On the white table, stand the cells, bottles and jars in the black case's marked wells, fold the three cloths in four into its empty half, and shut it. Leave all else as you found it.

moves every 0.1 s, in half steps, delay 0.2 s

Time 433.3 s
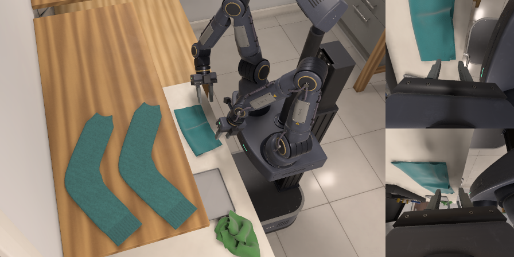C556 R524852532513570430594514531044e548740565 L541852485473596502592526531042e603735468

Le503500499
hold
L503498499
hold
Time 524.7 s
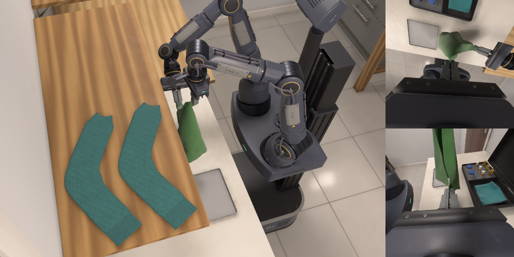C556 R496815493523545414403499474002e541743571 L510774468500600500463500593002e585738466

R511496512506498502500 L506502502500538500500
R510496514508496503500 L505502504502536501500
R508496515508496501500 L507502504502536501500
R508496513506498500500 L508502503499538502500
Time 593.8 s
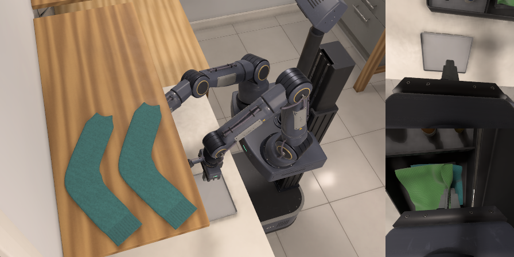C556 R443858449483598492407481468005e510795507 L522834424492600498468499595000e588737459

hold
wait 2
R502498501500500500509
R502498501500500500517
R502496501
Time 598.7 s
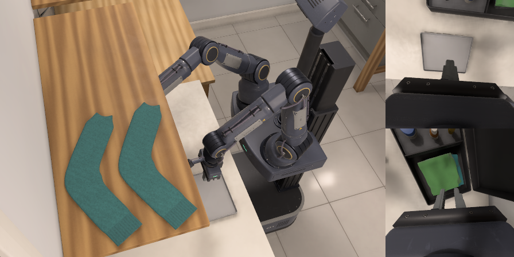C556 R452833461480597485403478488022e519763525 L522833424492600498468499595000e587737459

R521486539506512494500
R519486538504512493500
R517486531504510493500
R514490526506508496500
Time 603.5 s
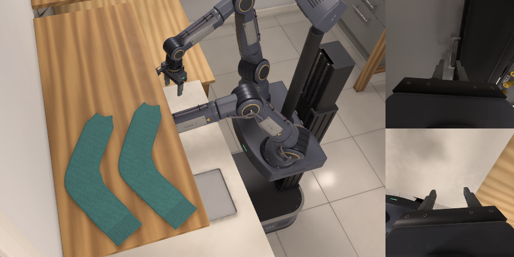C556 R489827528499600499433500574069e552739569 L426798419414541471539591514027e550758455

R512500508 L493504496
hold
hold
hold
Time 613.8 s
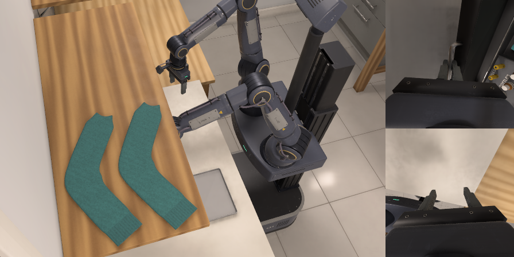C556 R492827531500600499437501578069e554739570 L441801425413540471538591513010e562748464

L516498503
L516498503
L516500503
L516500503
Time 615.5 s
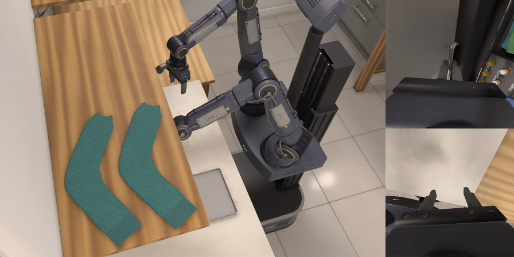C556 R492827531500600499437501578069e554739570 L448804428413540471538591513010e566746468

L515502501
L515502501
L515502501
L516502501
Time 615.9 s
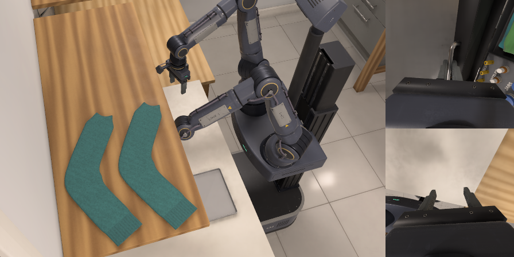C556 R492827531500600499437501578069e553739570 L450804428413540471538592513010e567745469

L516502501
L516502501
L514502503502498501505
L514502503
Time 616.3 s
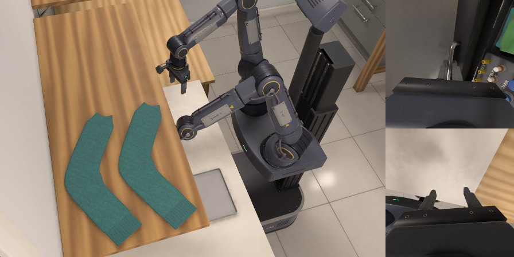C556 R492827531500600499437501578069e553739570 L453805429413540471538591513010e569745470

L514504503
L516502501
L517502499
L515502501
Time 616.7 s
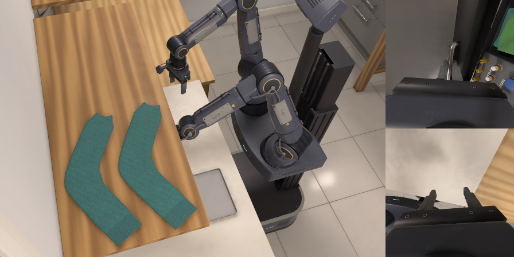C556 R492827531500600499437501578069e553739570 L455806430413540471538592513010e570744472

L515504501
L516504501
L516504501
L515504501
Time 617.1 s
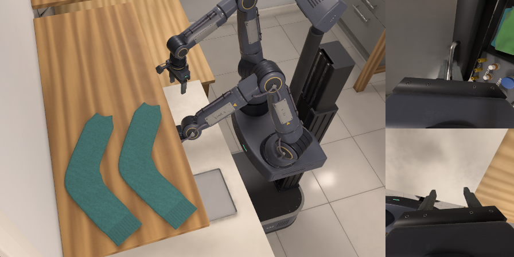C556 R492827531500600499437501578069e553739570 L457808431413540471538592513010e571744474

L515504501
L515504501
L515504501
L515506501503500499500
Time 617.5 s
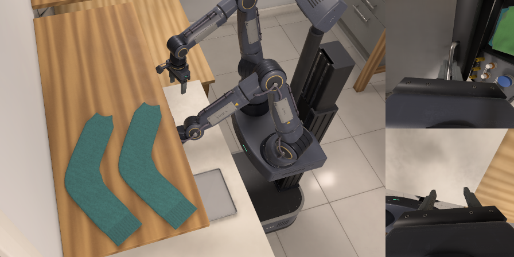C556 R492827531500600499437501578069e553739570 L459809431413540471538592513010e571744475

L515506501
L515506501
L515506501
L514506503
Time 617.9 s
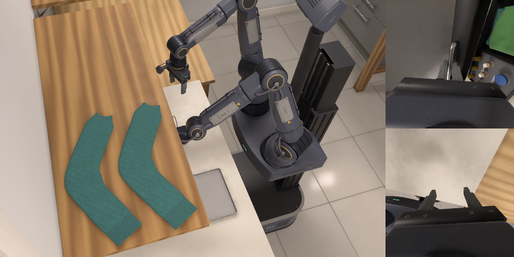C556 R492827531500600499437501578069e553739570 L461810432413540471538591513010e572744475

L514506503
L514506503e501498496
L514508503e501498496
L512506502e501500498
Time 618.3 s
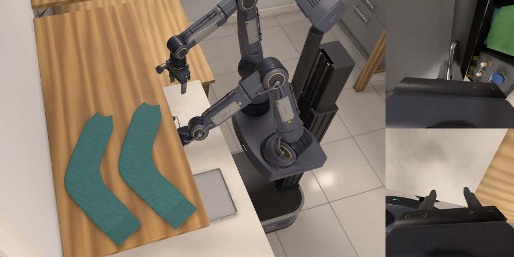C556 R492827530500600499437501578069e553739570 L463811432413541471538591514010e573743477

L512506502e501500498
L512506502e501500498
L512508502e501500498
L510506501e499500497
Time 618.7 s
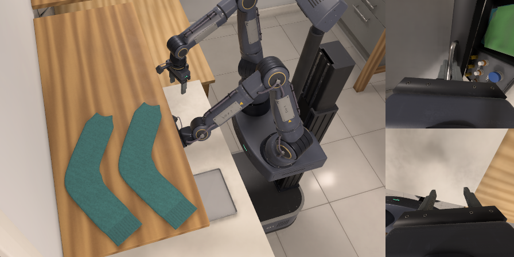C556 R492827530500600499437501578069e553738570 L465813433413541471538591513010e574743478

L510506501e499500497
L510508501e499502497
L511508504e498502499
L509508503e498502499
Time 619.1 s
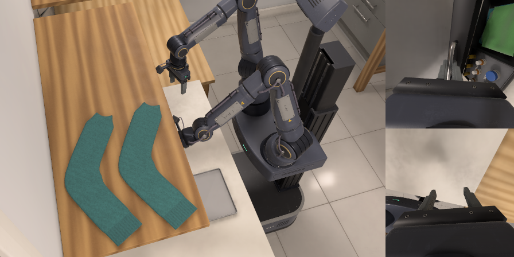C556 R492827531500600499437501578069e553739570 L467814434413540471538591514010e574743479

L508506503e499502497
L509508503e499502497
L509508503e499500497
L509508503e497500497
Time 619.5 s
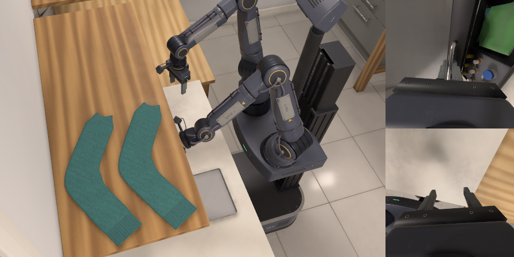C556 R492827530500600499437501578069e553739570 L469816434413541471538591514010e574744480

L509508503e496502499
L508508503e498502499
L508508503e497502497
L508508503e497502497
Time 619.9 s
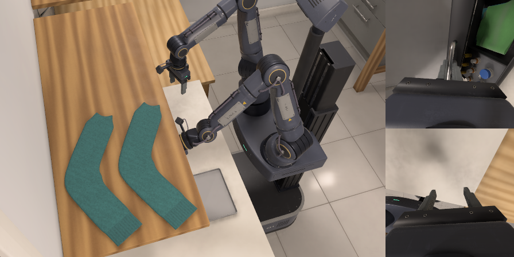C556 R492827530500600499437501578069e553739570 L471818435413541471538591513010e574744481

L508508503e496502499
L508508503e496502499
L507508504e496502499
L507508504e496502499
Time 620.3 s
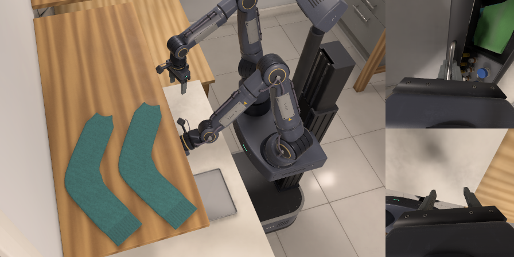C556 R492827530500600499437501578069e553738570 L472820435413541471538591514010e574744482

L507508504e496502499
L507508504e496502499
L507508504e496502499
L507508504e496504499
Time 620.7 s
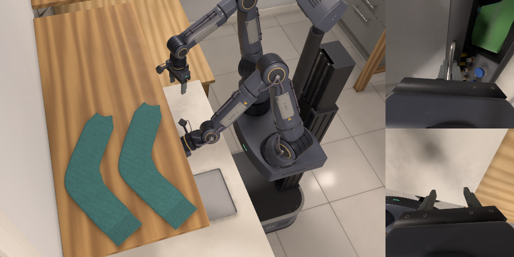C556 R492827530500600499437501578069e553738570 L474822436414541471538591514010e574745483

L507508504e496504499
L507508504e496502499
L507508504e494502498
L507508504e497502497
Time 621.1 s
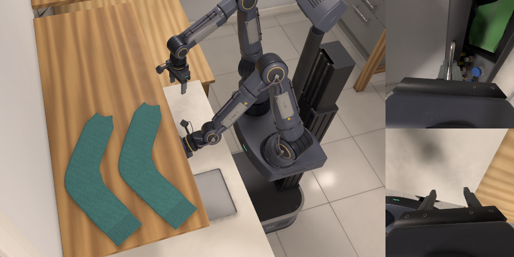C556 R492827530500600499437501578069e553738570 L475824436414541471538591514010e573745484

L507508504e494504498
L505508504e494504498
L504508506e494504498
L506510506e494504498
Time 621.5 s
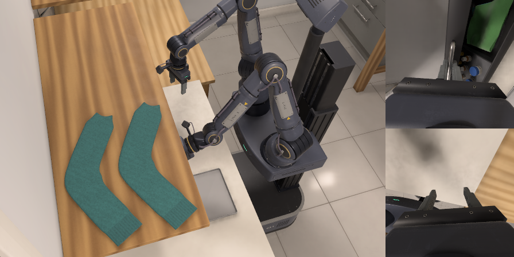C556 R492827530500600499437501578069e553738570 L477826436414541471538591514010e573746484

L506508506e496502499
L504508506e492504497
L504508506e492504497
L504508506e492504497
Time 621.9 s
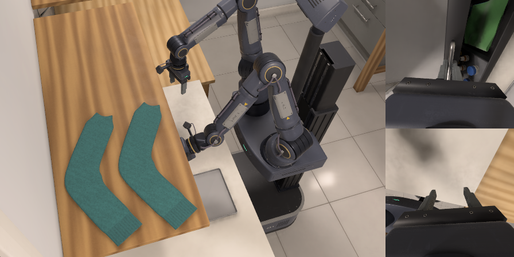C556 R492827530500600499437501578069e553739570 L478828437414541470538591514010e572747485

L504508506e494504498
L504508506e493506496
L504508506e492504497
Le494502498
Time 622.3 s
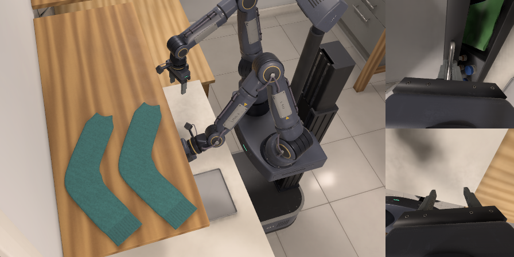C556 R492827530500600499437501578069e553739570 L479830437414541470538591514010e571747486

L501502504
hold
hold
hold
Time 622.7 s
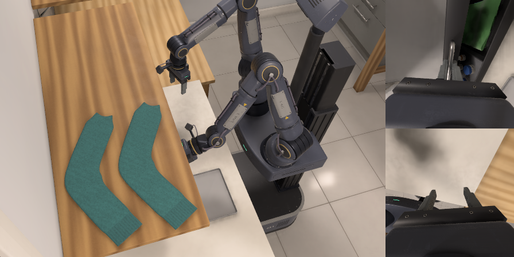C556 R492827530500600499437501578069e553738570 L480831437414541470539591514010e570748487

L501500504
L503502503
L505506504
L507508504
L507508504
L505508504
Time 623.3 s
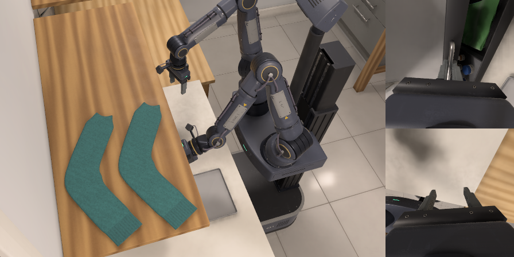C556 R492827530500600499437501578069e553738570 L480832438414541471538591514010e570748487

L505508504
L505508504
L505508504
L505508504
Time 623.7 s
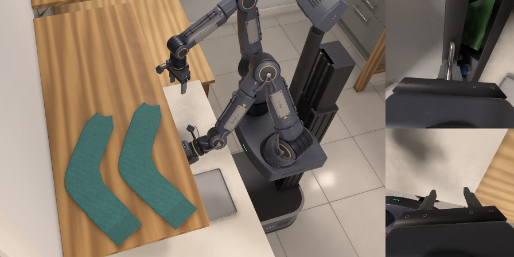C556 R492827530500600499437501578069e553738570 L481834438414541471538591514010e568749488

L505510504
L505510504
L505510504
L505508504
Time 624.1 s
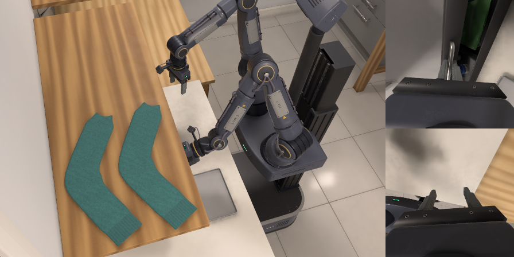C556 R492827530500600499437501578069e553738570 L482837438414541471538591514010e567751489

L505508504
L505510504
L505510504
L505508504
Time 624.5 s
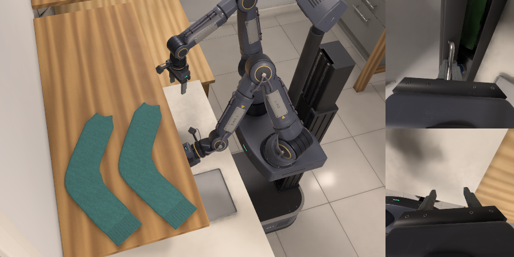C556 R492827530500600499437501578069e553738570 L483839438414541471538591514010e565752490

L505508504
L505510504
L503510503
L503510503
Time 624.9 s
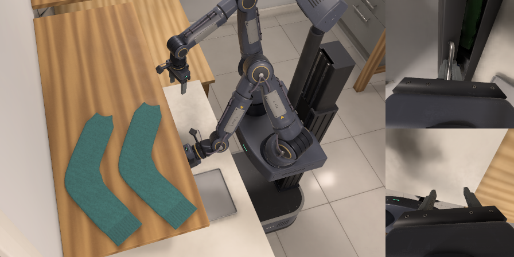C556 R492827530500600499437501578069e553738570 L484841439414541471538591514010e563753490

L503510503
L503510503
L503508503
L503508503
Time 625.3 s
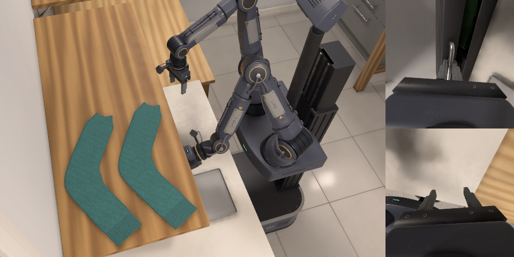C556 R492827530500600499437501578069e553738570 L484844439414541471539591514010e562755491

L503510505
L503510505
L503510505
L503510505
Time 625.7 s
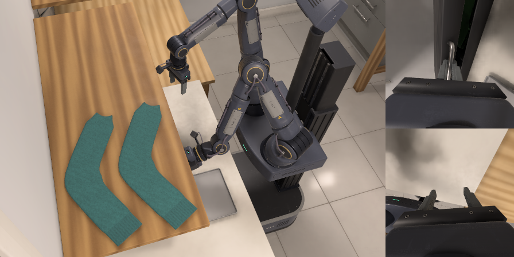C556 R492827530500600499437501578069e553738570 L485846439414541470539591514010e560757492

L501510504
L501508504
L501508504
L501508504
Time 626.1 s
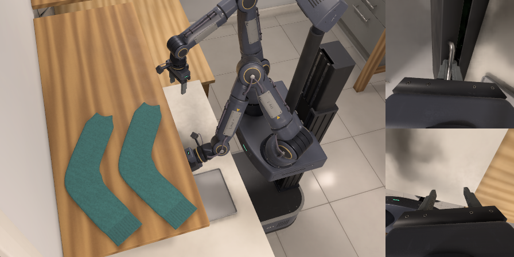C556 R492827530500600499437501578069e553738570 L485849439414541470539591514010e558759493

L501506504
L501506504
L501506504
L501506504
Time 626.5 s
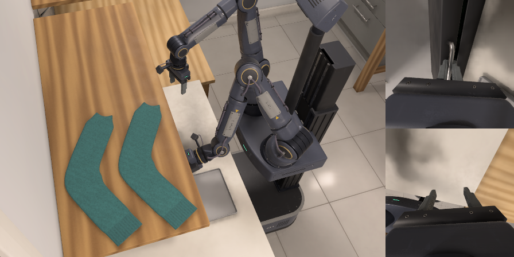C556 R492827530500600499437501578069e553738570 L486850439414541470539591514010e556760493

L501504504
L501504504
L501504504
L499502504
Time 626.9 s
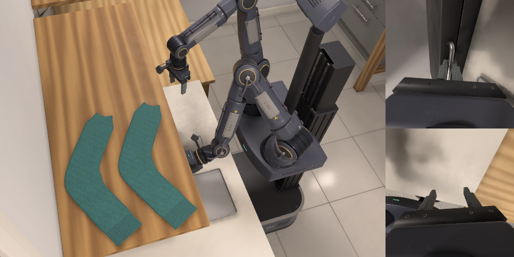C556 R492827530500600499437501578069e553738570 L486852439414541470539591514010e555762494

L499502504
L499504504
R502500501 L501506504
L502496501
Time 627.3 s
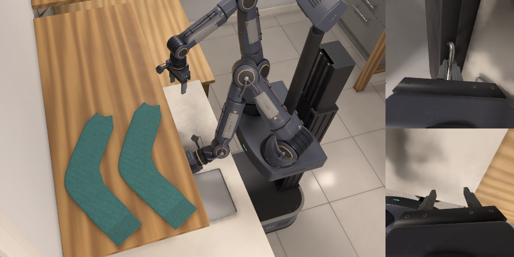C556 R492827530500600499437501578069e553738570 L486853439413541471538591514010e554763494

L501496503
R503496499
R503496499
hold
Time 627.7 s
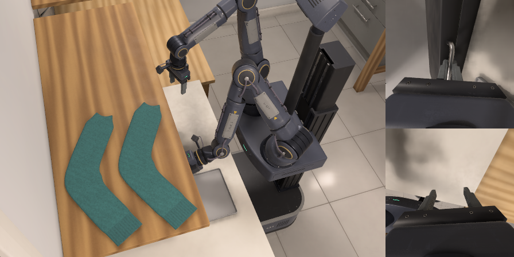C556 R492827531500600499437501578069e553738570 L486853439414541471539591514010e555762493

hold
L502496501
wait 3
L502500501500500500516
hold
hold
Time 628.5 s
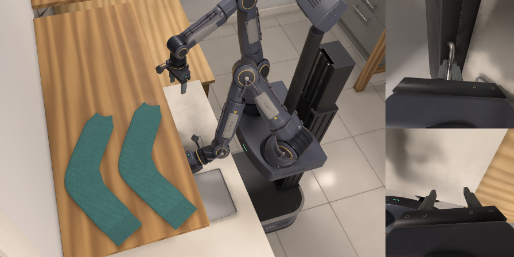C556 R492827530500600499437501578069e553738570 L486853439414541471539591514010e555762493

hold
hold
hold
hold
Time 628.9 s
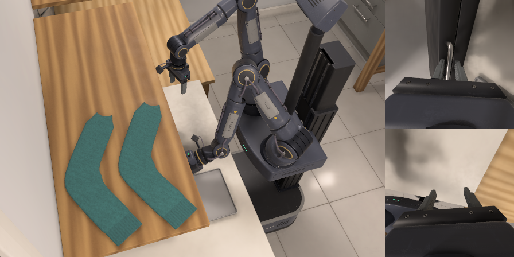C556 R492827531500600499437501578069e553738570 L486853440414541471539591514025e555762493

hold
L506496502
L511492506499500502500
L520490509
L529486508500500500505
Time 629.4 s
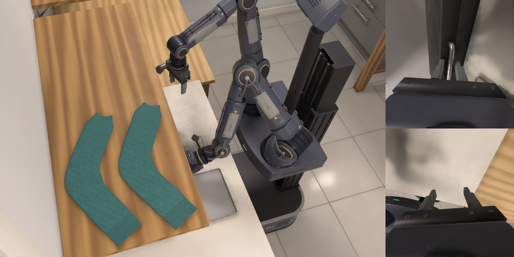C556 R492827530500600499437501578069e553738570 L487852440413541471539591514026e556761494

L535480501504500495500
L539476496508498490514
L541472486512496483500
L542470481514496477523
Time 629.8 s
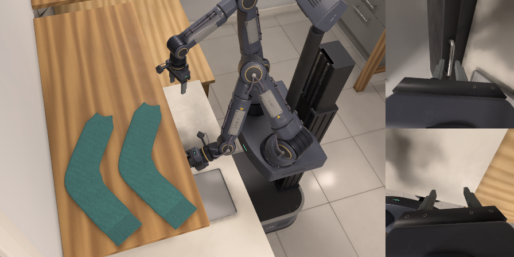C556 R492827531500600499437501578069e553738570 L494848441415545472542589516027e563754492

L542468476515496475500
L542468474517494476504
L541470472518490477500
L540474469518486479503
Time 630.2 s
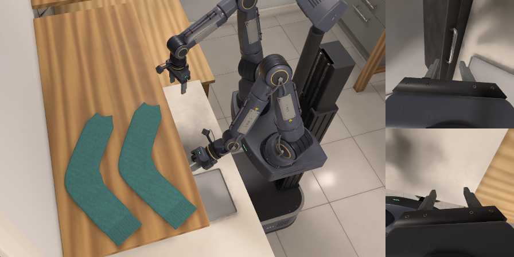C556 R492827530500600499437501578069e553738570 L502842436425562475556578527054e581740474

L540476469517484480500
L542478470519482481504
L542476468519482481500
L541476467519482481503
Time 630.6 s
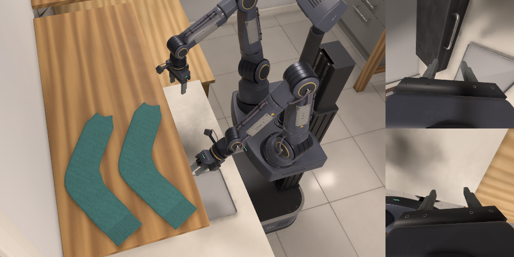C556 R492827530500600499437501578069e553738570 L511837429439576477563564544061e597735461

L542478468519482481500
L542478470519482481503
L539478471517484480500
L536478474516486482500
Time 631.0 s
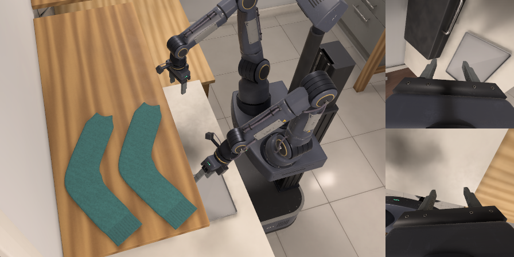C556 R492827530500600499437501578069e553738570 L520832423453586482564548561067e608734452

L531480477513488485500
L525484481510490489503
L520488486507492492500
L515492492506494494500
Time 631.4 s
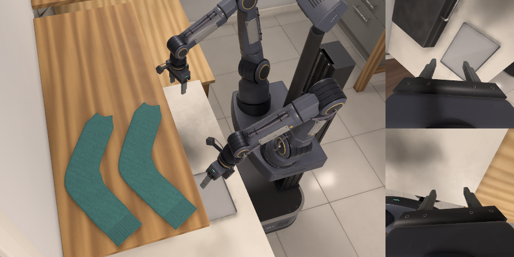C556 R492827530500600499437501578069e553738570 L526828417464593487562534571070e612735447

L509494497
hold
hold
hold
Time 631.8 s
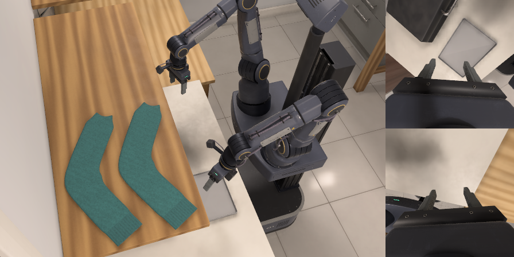C556 R492827530500600499437501578069e553738570 L528827416467594489561530573070e612735446

hold
hold
hold
hold
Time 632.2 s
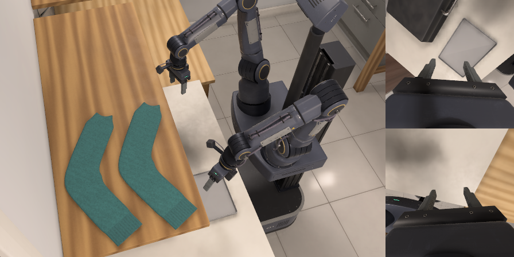C556 R492827530500600499437501578069e553738570 L528827416467594489561530573070e612735446

hold
hold
hold
hold
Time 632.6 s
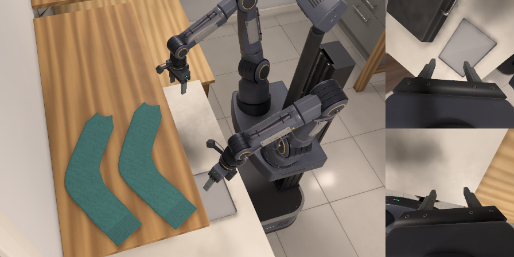C556 R492827530500600499437501578069e553738570 L528827416467594489561530573070e612735446

done
